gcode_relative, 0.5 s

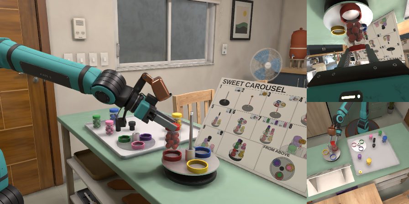R 640 -341 154, 79 -29 -53, 34 94 0, 45. Camera 328 -1010 400, 34 91 -23, 94 -35 0

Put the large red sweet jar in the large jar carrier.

G91 G1 X-0.8 Y-0.7 Z-19.5 A0.0 B0.0 C0.0 S34.8
